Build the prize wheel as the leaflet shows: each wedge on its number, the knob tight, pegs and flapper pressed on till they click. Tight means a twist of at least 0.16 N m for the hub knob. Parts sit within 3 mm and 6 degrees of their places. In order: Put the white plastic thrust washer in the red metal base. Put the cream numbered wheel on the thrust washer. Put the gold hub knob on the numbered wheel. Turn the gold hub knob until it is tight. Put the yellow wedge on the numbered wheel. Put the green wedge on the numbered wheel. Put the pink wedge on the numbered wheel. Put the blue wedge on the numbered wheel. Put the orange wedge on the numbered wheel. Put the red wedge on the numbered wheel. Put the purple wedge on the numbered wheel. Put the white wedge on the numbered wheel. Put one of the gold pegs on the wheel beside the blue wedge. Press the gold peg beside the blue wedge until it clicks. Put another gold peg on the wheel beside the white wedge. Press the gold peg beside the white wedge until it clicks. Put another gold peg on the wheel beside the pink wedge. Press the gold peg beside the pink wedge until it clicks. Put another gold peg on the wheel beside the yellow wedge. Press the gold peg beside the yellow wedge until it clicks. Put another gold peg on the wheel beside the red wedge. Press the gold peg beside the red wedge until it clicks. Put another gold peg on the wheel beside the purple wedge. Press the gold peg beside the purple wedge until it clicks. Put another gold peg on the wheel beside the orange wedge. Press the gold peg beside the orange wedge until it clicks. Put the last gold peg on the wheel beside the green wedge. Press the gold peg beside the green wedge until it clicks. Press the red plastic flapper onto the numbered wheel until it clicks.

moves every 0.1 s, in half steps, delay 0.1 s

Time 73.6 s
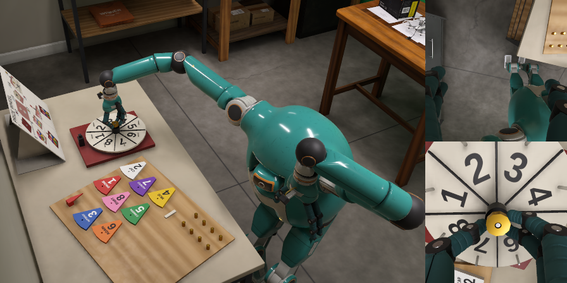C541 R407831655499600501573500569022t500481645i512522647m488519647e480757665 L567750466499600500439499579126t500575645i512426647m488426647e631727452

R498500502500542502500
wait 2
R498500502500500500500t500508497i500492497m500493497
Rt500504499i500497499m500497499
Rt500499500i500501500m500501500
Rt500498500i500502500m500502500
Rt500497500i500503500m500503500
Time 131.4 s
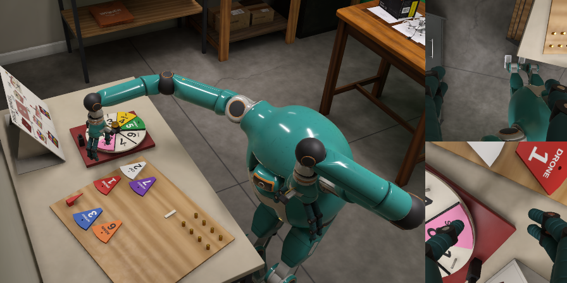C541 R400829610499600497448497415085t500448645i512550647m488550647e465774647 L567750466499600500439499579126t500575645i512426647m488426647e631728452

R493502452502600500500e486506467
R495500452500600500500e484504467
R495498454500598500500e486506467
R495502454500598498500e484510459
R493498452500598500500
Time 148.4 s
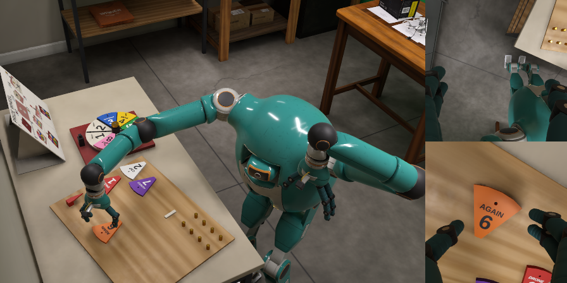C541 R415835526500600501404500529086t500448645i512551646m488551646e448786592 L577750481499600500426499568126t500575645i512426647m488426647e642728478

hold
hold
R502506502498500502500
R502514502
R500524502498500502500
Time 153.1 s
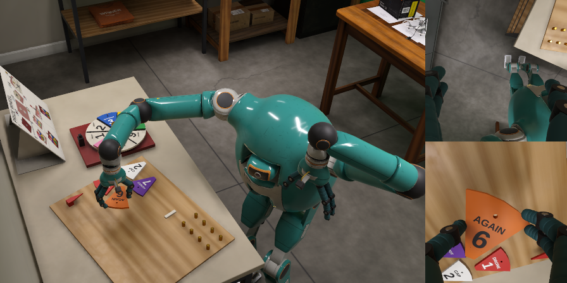C541 R429823546499600497418497443075t500452645i512541647m488546646e443781620 L577750481499600500426499568126t500575645i512426647m488426647e642728478

R546498570500420498500
R546500570502420498500
R546502570502420500500
R548502569502420500500
R548500567502420498500
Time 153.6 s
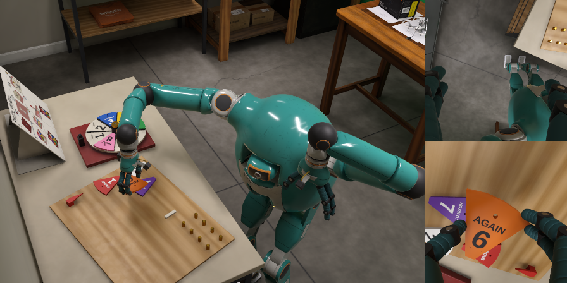C541 R441823565500600497479497402075t500452645i512541647m488546646e446775641 L577750481499600500426499568126t500575645i512426647m488426647e642728478

R546500568502420498500
R542500564502428500500
R539500558502438500500
R528500540502454498500
R517500525500472498500
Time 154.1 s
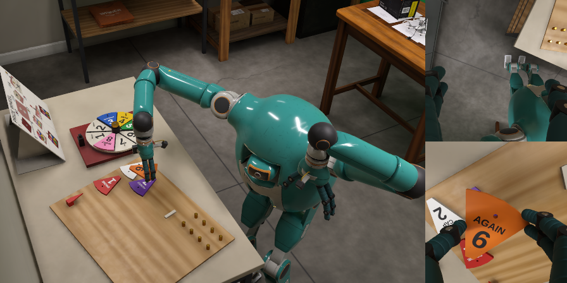C541 R452823580501600498536498407075t500452645i512541647m488546646e452765654 L577750481499600500426499568126t500575645i512426647m488426647e642728478

R507500512500488498500
hold
R500500500
R500500500500500500500
hold
B499497499
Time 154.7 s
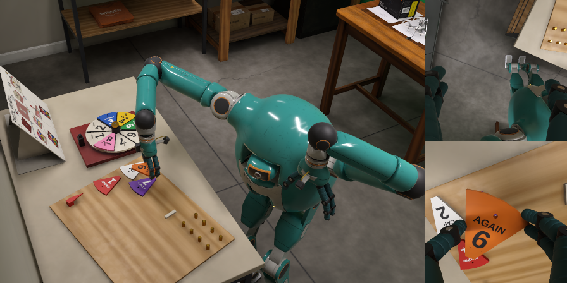C541 R453823582502600498544498410075t500452645i512541647m488546646e454761658 L577750481499600500426499568126t500575645i512426647m488426647e642728478

B498492496
B496486493
B495480490
B493475487
B492472485
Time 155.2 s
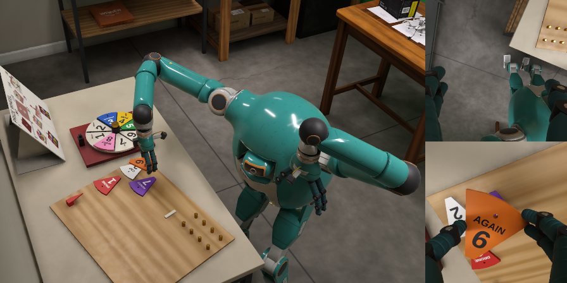C541 R448823593501600498542498409075t500452645i512541647m488546646e451761668 L569750488499600500428499570126t500575645i512426647m488426647e634728483

B491468483
B491466482
B490465481
B490464481
B490464482
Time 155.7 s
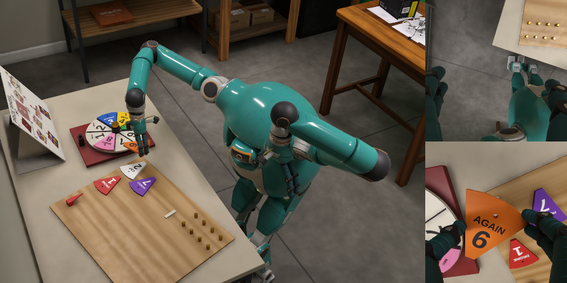C541 R440823615502600498536498407075t500452645i512541647m488546646e448761688 L554750504499600500433499574126t500575645i512426647m488426647e620728493

B491466483
B491469483
B492472485
B493476487
B495481490
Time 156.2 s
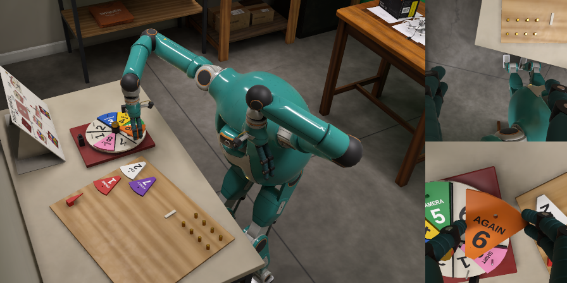C541 R432823641501600498530498405075t500452645i512541647m488546646e445761715 L539750522499600500438499578126t500575645i512426647m488426647e602728508

B496486493
B498492496
hold
hold
R500514500
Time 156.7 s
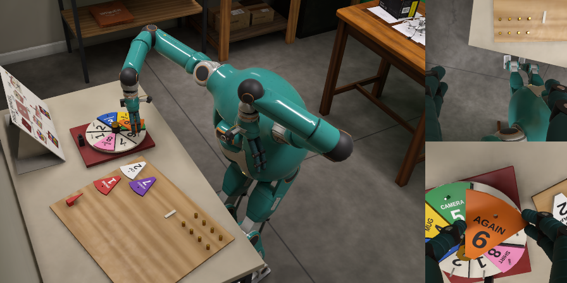C541 R431823646501600498528498404075t500452645i512541647m488546646e444761721 L535750526499600500439499579126t500575645i512426647m488426647e599728512

R498530502
R496536504
R498532504502500502500
R500520500
hold
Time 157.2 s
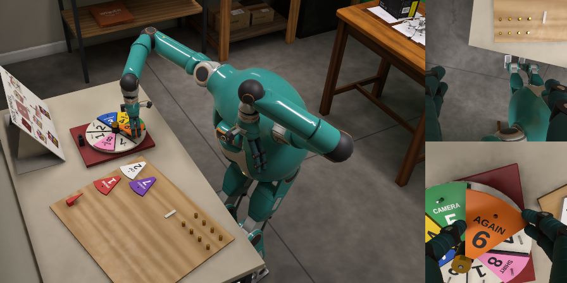C541 R430831647501600499528499404075t500452645i512541647m488546646e443764720 L535750526499600500439499579126t500575645i512426647m488426647e599728511

hold
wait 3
R498500502
hold
hold
hold
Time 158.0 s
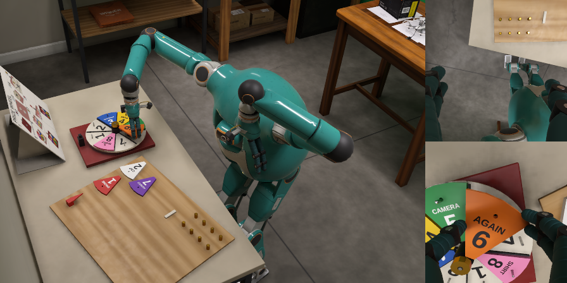C541 R430831647500600499528499404075t500452645i512541647m488546646e444764721 L535750526499600500439499579126t500575645i512426647m488426647e599728511

R502502504498500498500
R504506506
R502510506498500500500
R500514504498502500500
R500516502498502498500
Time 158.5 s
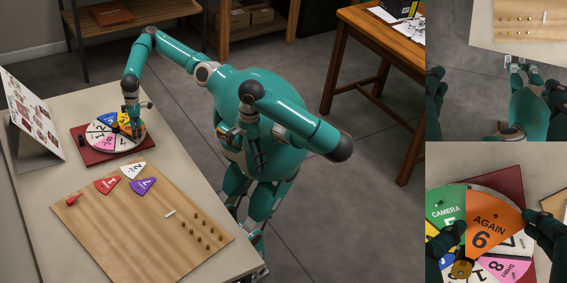C541 R430832648501600498528497404075t500452645i512541647m488546646e445762722 L535750526499600500439499579126t500575645i512426647m488426647e599728511

R502516500498500498500
R500514500
R500512500
hold
hold
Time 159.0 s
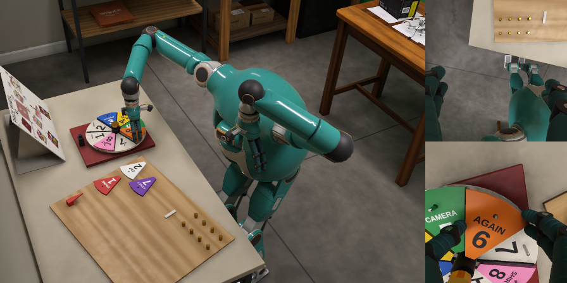C541 R431836648502600496528496404075t500452645i512541647m488546646e445764722 L535750526499600500439499579126t500575645i512426647m488426647e599728511

hold
R500500500t500504500i500496500m500498500
Rt500501500i500499500m500499500
Rt500499500i500501500m500501500
Rt500497500i500503500m500503500
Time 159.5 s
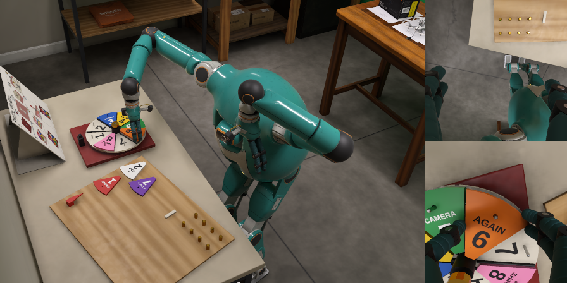C541 R431836648502600496528496404076t500451645i512542647m488546646e445764722 L535750526499600500439499579126t500575645i512426647m488426647e599728511

Rt500496500i500504500m500504500
Rt500496500i500504500m500505500
Rt500499500i500507500m500503500
Rm500501500
hold
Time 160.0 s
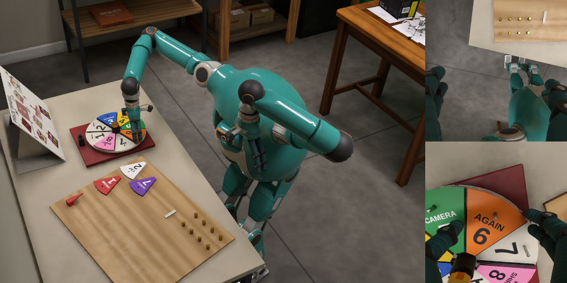C541 R431836648502600496528496404085t500447645i512549647m488551646e445764722 L535750526499600500439499579126t500575645i512426647m488426647e599728511

hold
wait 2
R500488500
R498474496
R492464472
R483466445500502500500
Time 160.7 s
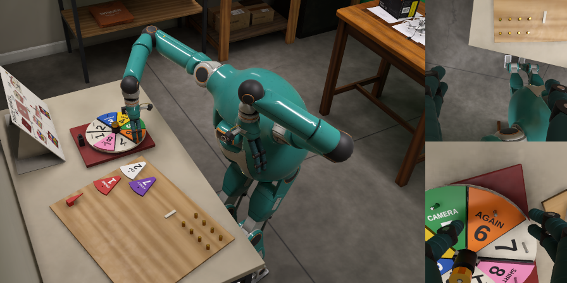C541 R430833647502600496528496404086t500448645i512550647m488551646e444764721 L536750526499600500439499579126t500575645i512426647m488426647e599728512

R469480414
R462494390502504502500
R461500378502504502500
R461500376502504502500
R461500378502506502500
